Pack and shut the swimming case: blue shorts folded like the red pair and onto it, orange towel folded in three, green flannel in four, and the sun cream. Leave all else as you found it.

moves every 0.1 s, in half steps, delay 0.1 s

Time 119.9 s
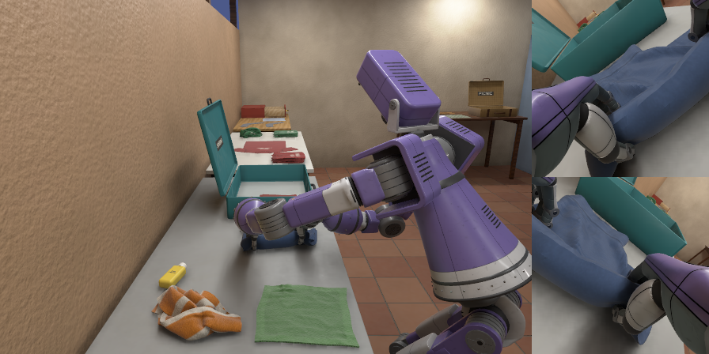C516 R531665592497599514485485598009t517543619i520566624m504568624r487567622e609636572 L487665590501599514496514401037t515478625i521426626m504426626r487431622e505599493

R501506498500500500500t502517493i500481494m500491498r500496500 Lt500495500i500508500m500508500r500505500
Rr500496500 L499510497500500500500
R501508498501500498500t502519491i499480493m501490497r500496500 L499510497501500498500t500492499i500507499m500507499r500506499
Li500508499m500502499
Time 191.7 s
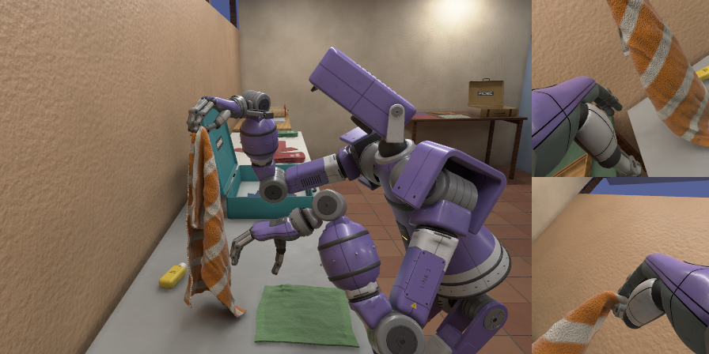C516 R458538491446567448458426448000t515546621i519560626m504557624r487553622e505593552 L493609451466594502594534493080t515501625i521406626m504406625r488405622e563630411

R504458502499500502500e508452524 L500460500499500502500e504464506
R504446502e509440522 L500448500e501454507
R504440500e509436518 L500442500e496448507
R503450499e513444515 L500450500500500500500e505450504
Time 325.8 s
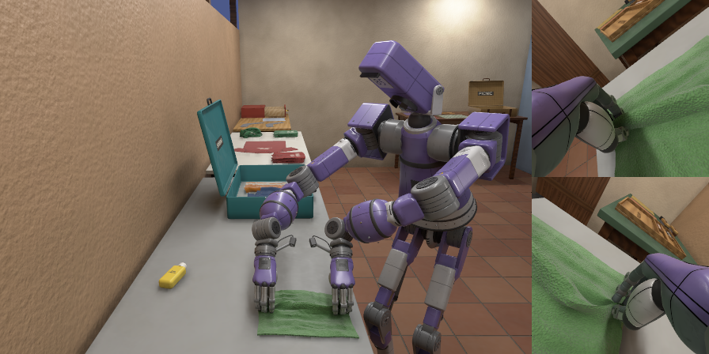C516 R500663487499599485492485402002t517544621i523561625m504561625r488557622e532601582 L548663482499599484508516598000t517455621i522439625m504441624r488444622e609583485

R500474500r500499500 L500474500
R500470500 L500470500m501508496
R501466498501498498500 L500468500t502476487i498521492m501509496r500501500
R500464500 L500466500502500501500
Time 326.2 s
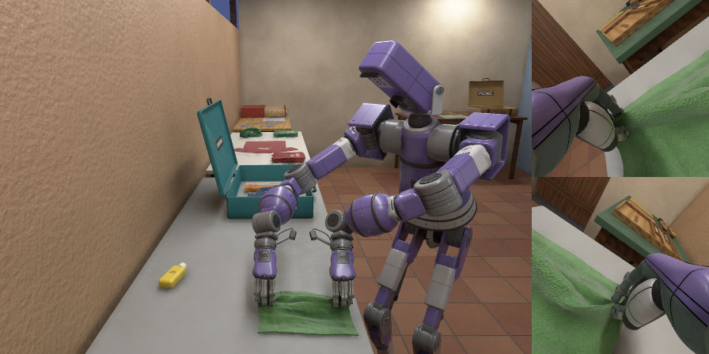C516 R500657487499599485492485402002t517544622i523561625m505561625r488556622e530598584 L548657483499599484508516598000t517454621i522439625m504441625r488445622e609580483

R500464500e487478509 L500464500e503474490
R502464501 L502464501e503472490
R503464499502500501500 L502464501501500498500i498522491
R502466501i497479492 L502466501
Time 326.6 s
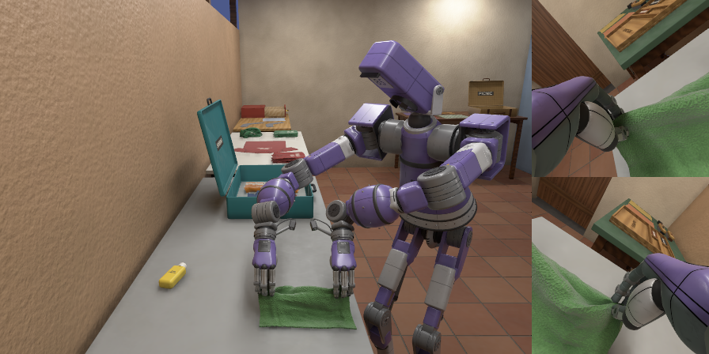C516 R500649487499599485493485401002t517544622i523561625m505561625r488556622e527594585 L548649483499599485508515599000t517454621i522439626m504441625r488446622e610575481

R502464501 L502464501
R505462503503500499500t502526487r500499500 L507462504503498499500
R512462504t502526486m500489495 L515462505504498500500
R519466507503498499500t502527486 L521466508
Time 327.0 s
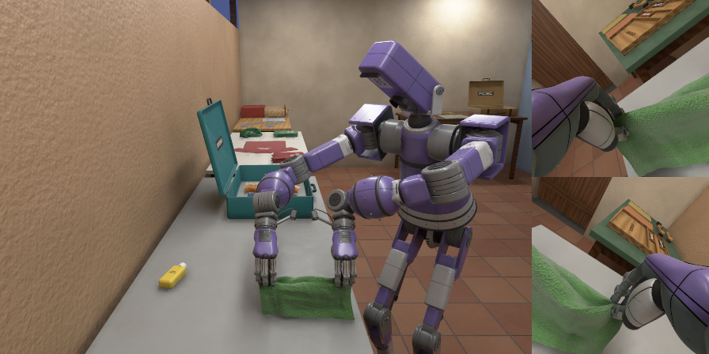C516 R501641487499599487493487401002t518543622i524560626m505561625r488555622e525591587 L549641483500599487507513599000t517454621i522439626m504441625r488446622e611571479

R526470511503498499500 L527472513503498499500e513478486
R530476512504498500500 L531474518503498499500e512480488
R532480516r500499500 L535480519503498499500e515486487
R534486517503496499500 L536486522503496499500e512494490
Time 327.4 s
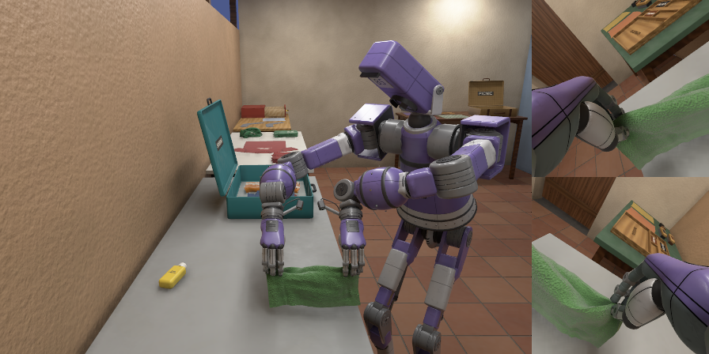C516 R506636489499599489494489401002t518544622i524561626m505561625r488555622e524588590 L554635486500599488506512599000t517455621i522439626m504441625r488446622e614567476

R533492519501494498500 L535492524e508498493
R533496519 L534494526500496500500e504502497
R531496518500496500500 L530496526500496500500e504502497
R521498512 L521500517
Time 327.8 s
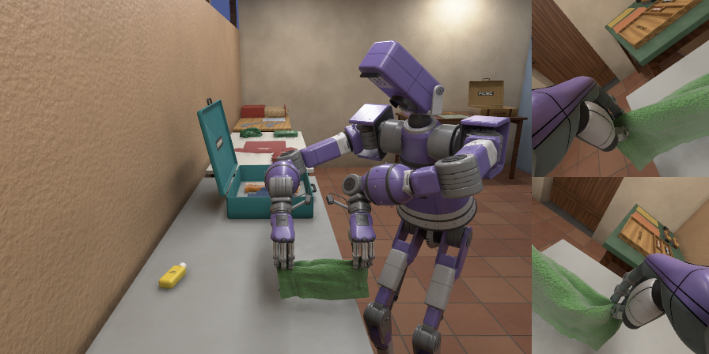C516 R514633493500599489497489401002t518544622i524561626m505561625r488554622e523588595 L563633492500599489503511599000t517455621i523439626m504441625r488446622e616566474

L506500505501498498500
L500500500
hold
hold
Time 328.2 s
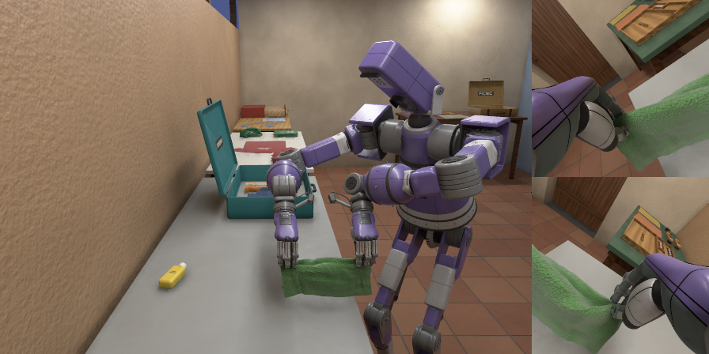C516 R516633494500599490498490401002t518544622i524561626m505561625r488554622e522588597 L565633493500599490502510599000t517455621i523439626m504441625r488446622e616566474

hold
hold
hold
hold
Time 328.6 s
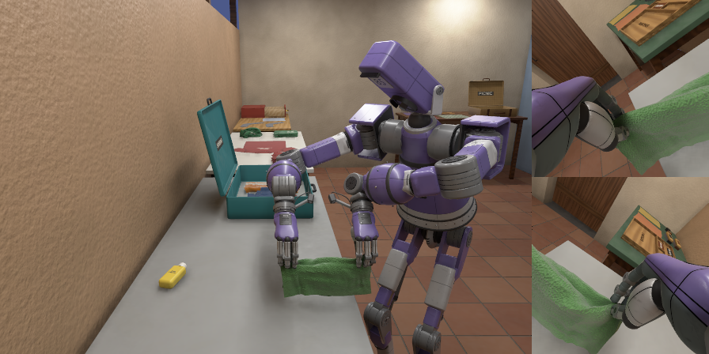C516 R516633494500599490498490401002t518544622i524561626m505561625r488554622e522587597 L565633493501599490502510599000t517455621i523439626m504441625r488446622e616566474

hold
hold
hold
hold
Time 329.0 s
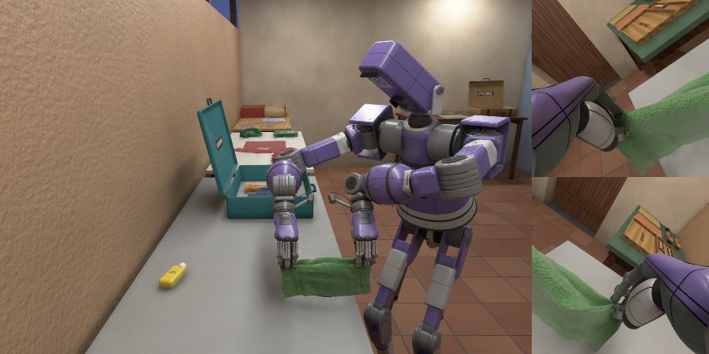C516 R516633494500599490498490401002t518544622i524561626m505561625r488554622e522587597 L565633493501599490502510599000t517455621i523439626m504441625r488446622e616566474

hold
hold
hold
hold
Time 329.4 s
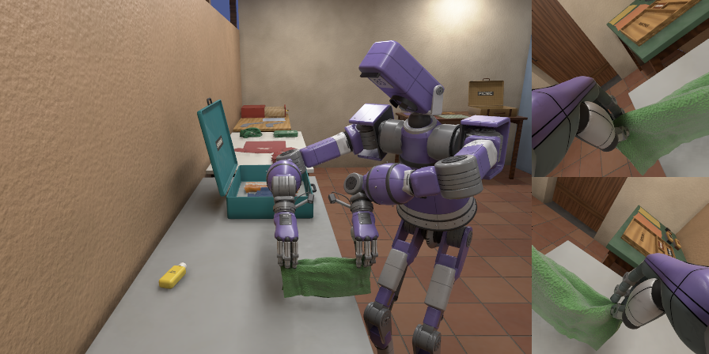C516 R516633494500599490498490401002t518544622i524561626m505561625r488554622e522587597 L565633493501599490502510599000t517455621i523439626m504441625r488446622e616566474

hold
hold
hold
hold
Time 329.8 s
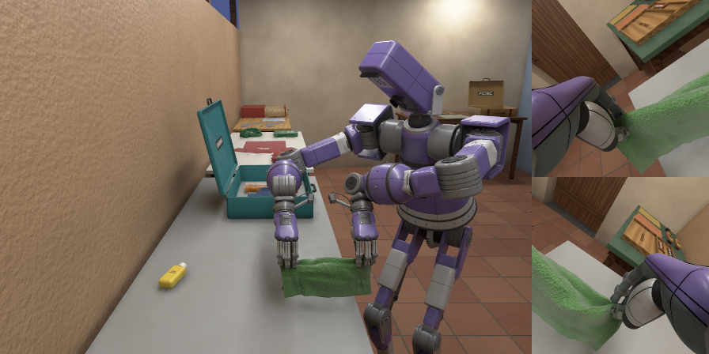C516 R516633494500599490498490401002t518544622i524561626m505561625r488554622e522587597 L565633493500599490502510599000t517455621i523439626m504441625r488446622e616566474

hold
hold
hold
R500516500 L500516500
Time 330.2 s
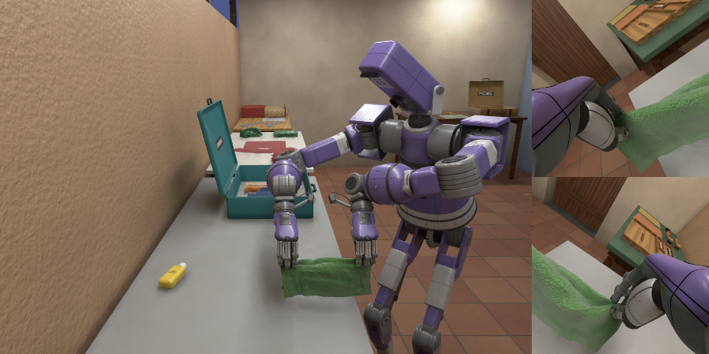C516 R516633494500599490498490401002t518544622i524561626m505561625r488554622e522587597 L565633493500599490502510599000t517455621i523439626m504441625r488446622e616566474

R499530502 L501530503
R501536503 L502536505
R502534505 L502534505
R502528514498500499500 L503528513497500501500
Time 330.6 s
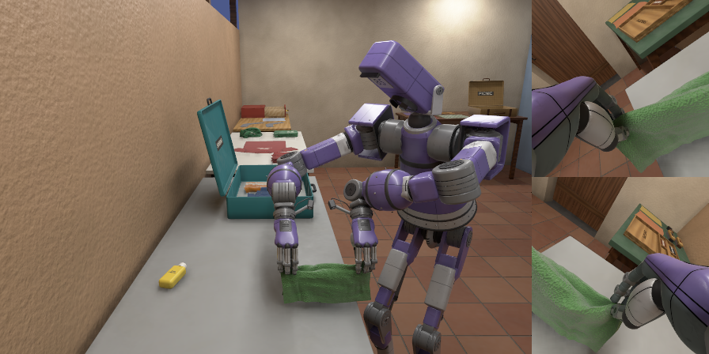C516 R516639495500599490498490401002t518544622i524561626m505561625r488554622e523590597 L565639494501599490502510599000t517455621i523439626m504441625r488446622e616570475

R502518523496500500500 L502520523
R501512530496500500500 L501512530496500500500
R500510531496500500500 L500510531496500500500
R499512533496500500500 L499510533496500500500e475508523
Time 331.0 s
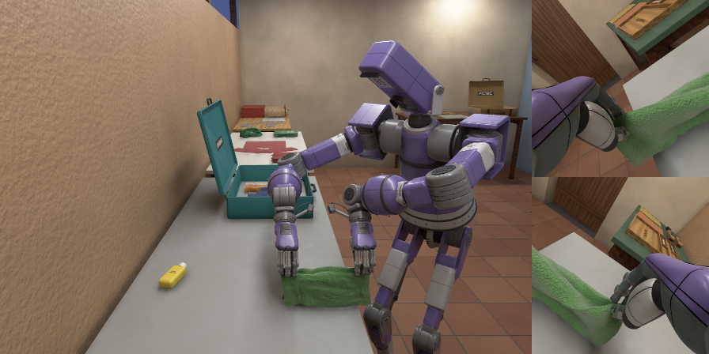C516 R516643500500599487498487401002t518544622i524561626m505561625r488554622e524592602 L565643499500599487502513599000t517454621i523439626m504441625r488446622e613574477

R499514533494500499500 L500512531494500499500
R501516534494500499500 L501516534493500501500
R501514534493500501500e503496539 L501516534493500501500
R500516531493500501500i495479491e502494537 L502518532494500499500
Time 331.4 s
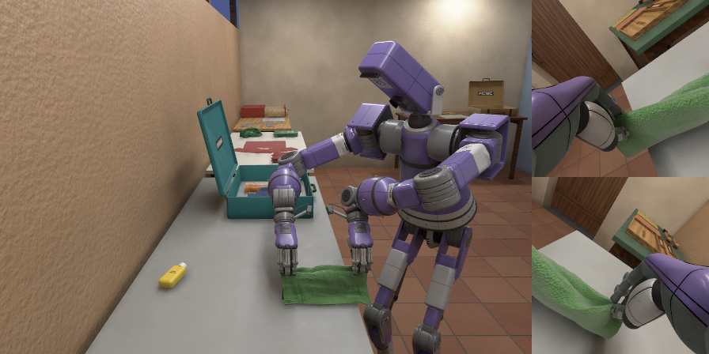C516 R516646507500598483497483402002t518544622i524561626m505561625r488554622e524593611 L565646506500598483502517598000t517454621i523439626m504441625r488446622e608576483

R500520531494500499500 L500518531494500499500
R500522531494500499500i497478491 L500520531494500499500
R500518531493500501500 L501520530493500501500e476508535
R499520529493500501500 L503522530493500501500e475504537
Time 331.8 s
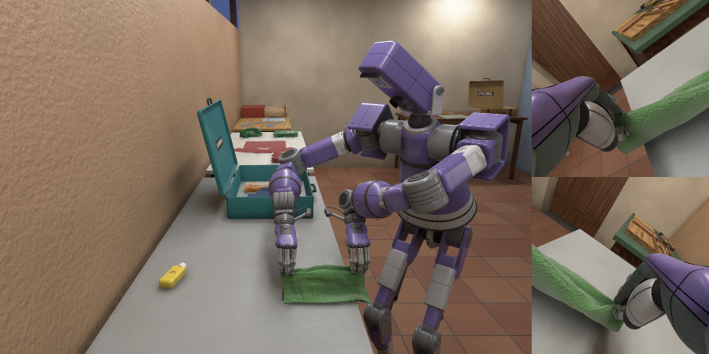C516 R517650513500597478498478403002t515544622i519562626m504561625r488554622e525592618 L565650512500597478502522597000t517454621i523439626m504441625r488446622e604581489

R499522529494500499500 L501522530493500501500e478508536
R501524530494500499500 L501524530494500499500e479512539
R501524530493500501500 L499524529494500499500e481510539
R500524527491500500500 L500522527493500501500e482512540
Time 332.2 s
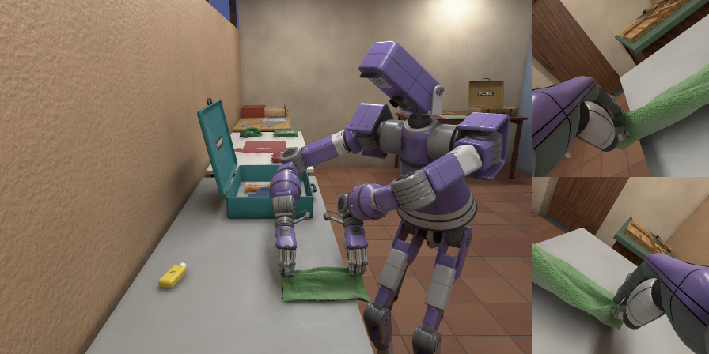C516 R517654519500596473498473404002t516544622i520562626m504561625r488554622e527592625 L566655518500596472502528596000t517454621i523439626m504441625r488446622e599583497

R499524524491500500500 L501522525493500501500e485512539
R501524525494500499500 L501522525493500501500e486514538
R500522522494500499500 L502522523492500498500e488514539
R500526522491500500500 L502524523492500498500e489516541
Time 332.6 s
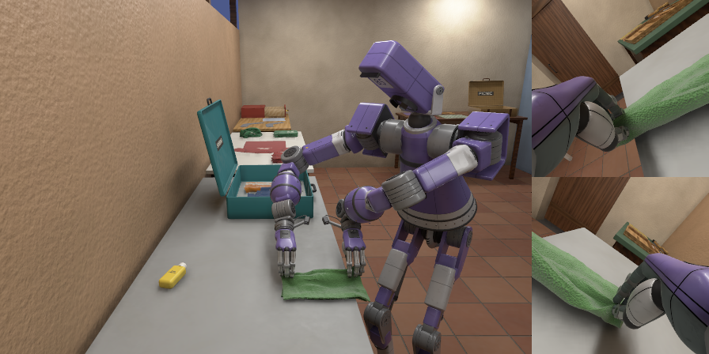C516 R517660525500595467498467406002t516545622i520562626m504561625r488554622e528592629 L566660524500594467502533594000t517454621i523439626m504441625r488446622e596585506

R498522521491500500500 L499522520493500501500e490514538
R500514513496500500500 L500514513
R500504504
L500500500500500500500
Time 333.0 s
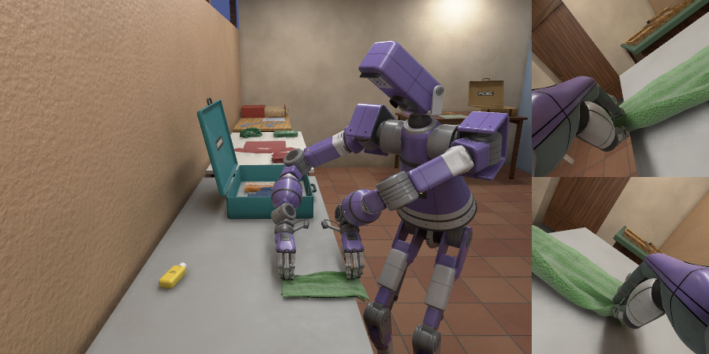C516 R517663528500593463498463407002t516545622i520562626m504561625r488554622e531596633 L566663527500593463502537593000t517454621i523439626m504441625r488446622e594588513

hold
hold
hold
hold
R500500500504500500500t503522489i500479492m500490496r500501500 L502500501504500500500t501479489i497520492m500508497
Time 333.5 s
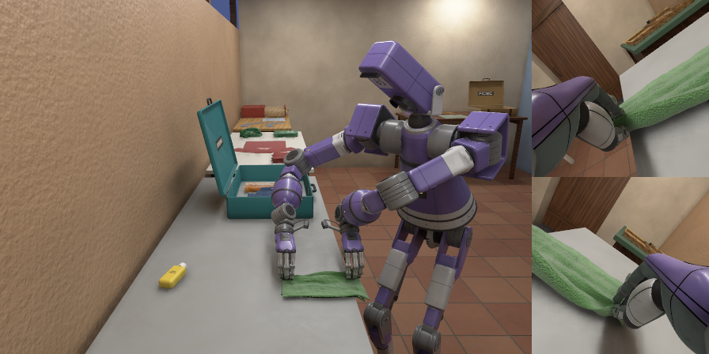C516 R517663528500593463498463407002t516545622i520562626m504561625r488554622e531596633 L566663527500593463502537593000t517454621i523439626m504441625r488446622e594588513

R501500503509500500500t501510496i500486495m500494498r500503500 L501498503507500499500t500492496i498512495m500504498r500497500e507504486
R500498504509500500500t499489501i501500498m500503499r500509500 L500498504509500500500t498512502i499499499m500495500r500491500e509506482
R500498504511500501500t499489502i500499499m500500499r500506500e485474490 L500500504511500501500t499513503i500501500m500498501r500494500
R500498504512500499500t499482502i500505499m500505499r500509500 L502498505513500500500t498519503i500494500m500493501r500491500e511506478
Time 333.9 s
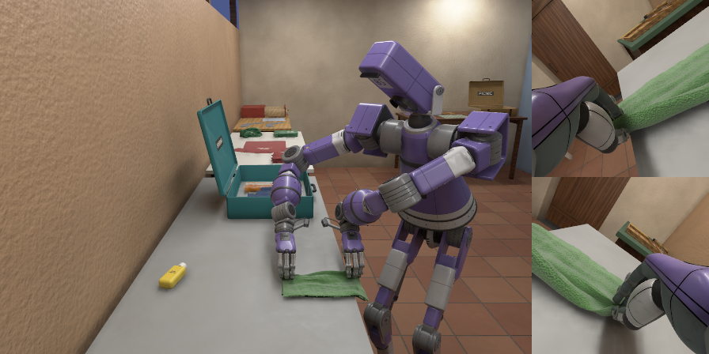C516 R517663529500595468498468405007t516540622i521562625m504562625r488560622e529592632 L566663528500595468502532595005t516459622i521439625m504439625r488440622e595589511

R498496504512500499500t499489502i500504501m500503501r500504500 L500496504513500500500t499510502i500497501m500497501r500497500
R502498505513500500500t500490501i500508501m500507501r500508500 L501498503513500500500t500509501i500492500m500493500r500492500e513508478
R500494504515500501500t500498500i500503500m500503500r500503500 L499496502513500500500t500501500i500499500m500499500r500498500
R500492504515500501500t500494500i500507500m500507500r500508500 L500494504513500500500t500505500i500494500m500494500r500494500e514508476
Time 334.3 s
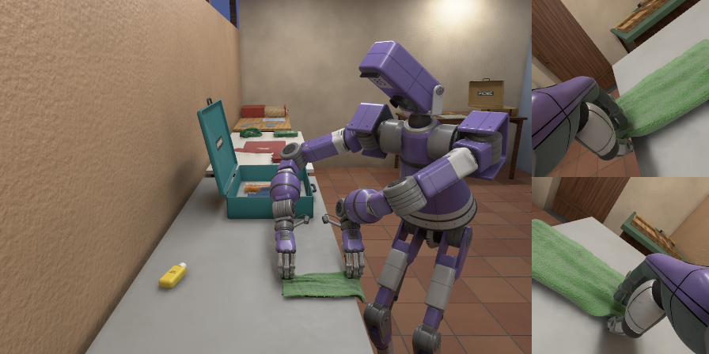C516 R517663530500597478498478403028t515525625i521568626m504567625r487568622e527589630 L566662529500598478502522598026t515474625i521433626m504433626r487433622e597590506

R499490502513500500500t500499500i500501500m500501500r500501500 L500490504512500499500t500500499i500499500m500499500r500499500
R499488502512500499500t500495500i500505500m500505500r500506500 L501488503512500499500t500506500i500494500m500494500r500494500e514508480
R500486500507500499500t500492500i500508500m500508500r500508500 L498486499509500500500t500509500i500491500m500491500r500491500e514506480
R502478496504500500500 L500478496506500501500r500491500
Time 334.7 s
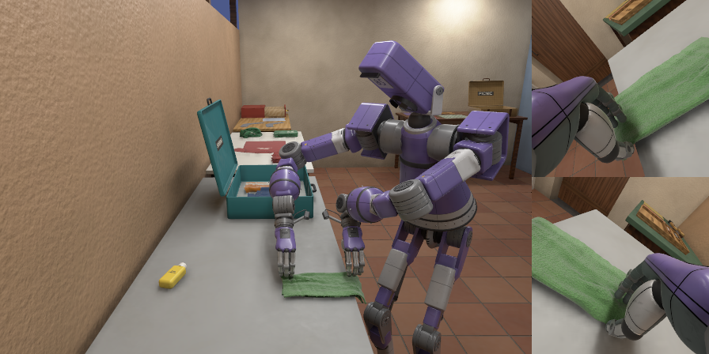C516 R517661531500599486498486401034t515522624i521571626m504571625r487572622e526588629 L566661530500599486502514599031t515476624i521430626m504430626r487430622e600591502

R501468494504500500500 L501468494
R500462491i500501500 L500462491e497468483
R500464491 L498466490503500499500e494464486
R499476493 L499478493
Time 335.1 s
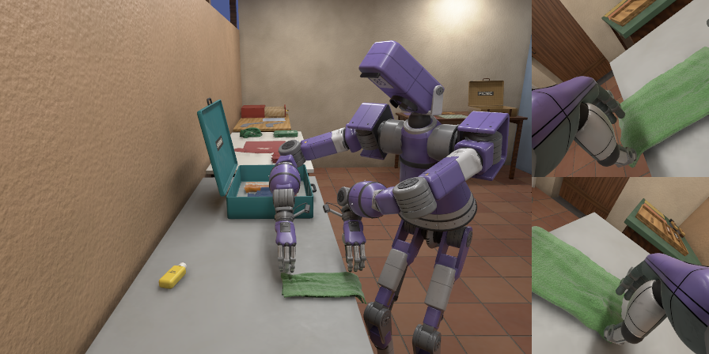C516 R517654530500599489497489401049t515515624i521579626m504579625r487579622e526586629 L566653529500599489502511599048t515485625i521422626m504421626r487421622e601588498

hold
hold
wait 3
R502502501
hold
